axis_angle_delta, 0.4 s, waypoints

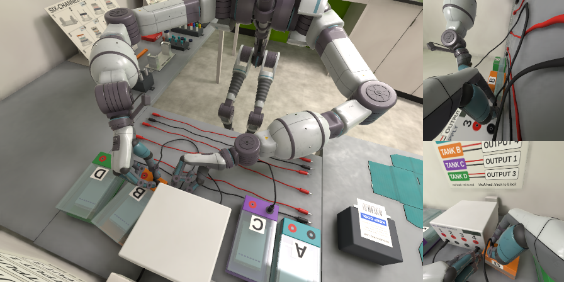R 963 -133 95, 0 57 -82, 100 0 0, 1, tips 23 43 152, 25 73 154, 9 55 79. L 946 -61 37, 81 -24 -53, 1 91 -41, 3, tips 24 -40 153, 24 -72 154, 9 -56 79. Base. Camera 1173 101 632, -60 -17 -78, -33 94 4

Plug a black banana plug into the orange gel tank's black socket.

right position: -0.1 -2.0 3.7; rotation: -1.00 -0.03 -0.08 4.3; gripper: 0.3; thumb: -0.1 0.0 0.0; index: -0.2 0.2 0.0; middle: -0.1 -0.1 1.3
left position: -3.4 1.3 3.4; rotation: 0.17 0.06 0.98 1.1; gripper: 0.3; thumb: -0.1 0.0 0.0; index: -0.1 -0.2 0.0; middle: 0.0 0.0 0.4
base: 0.0 0.0 0.0
